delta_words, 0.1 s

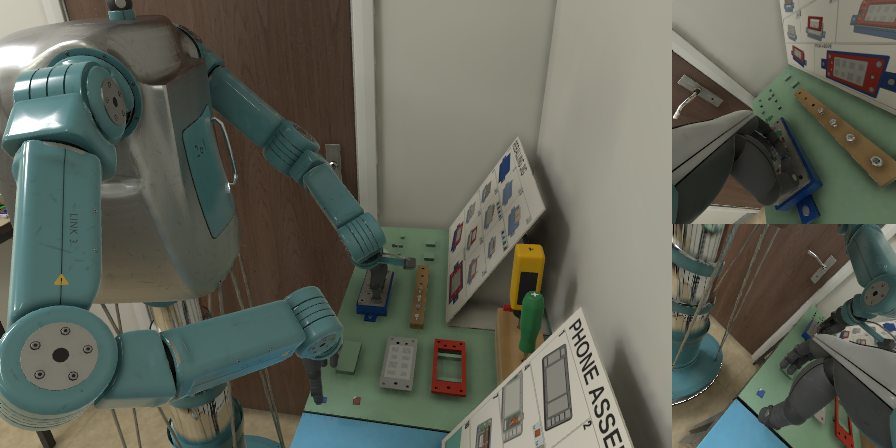R -54 574 594, 0 100 0, 15 0 99, 64, tips 15 7 124, 21 86 125, 4 86 125. L 58 595 853, 1 100 2, -18 2 -98, 1, tips 18 -34 106, 19 -57 108, 7 -43 65. Base. Camera 624, -3 45 89, 100 6 0

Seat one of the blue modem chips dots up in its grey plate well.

R right 0t500499500i500500500m500499500 L down 3 ccw 1 close 1t500497499i501504498m500500500
